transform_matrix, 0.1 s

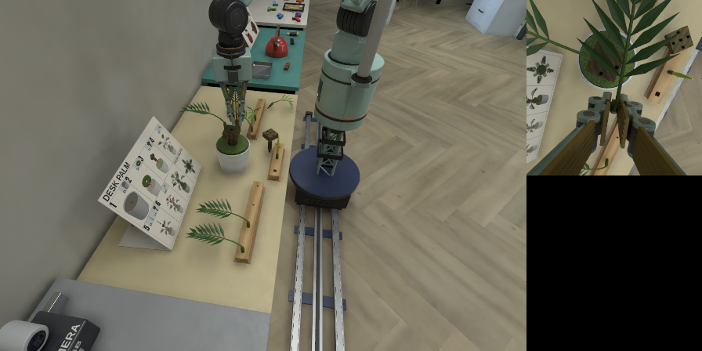R 457 576 1010, -2 2 -100, -96 -27 1, 11. Base. Camera 229 1385 1583, 10 -68 -72, -99 -17 2
matrix: 0.271 -0.962 -0.020 0.457 -0.962 -0.272 0.022 0.576 -0.027 0.014 -1.000 1.010; gripper: 0.011
base: 0.000 0.000 0.000

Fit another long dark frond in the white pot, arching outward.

matrix: 0.126 -0.992 -0.017 0.474 -0.992 -0.126 0.013 0.540 -0.015 0.016 -1.000 1.010; gripper: 0.000
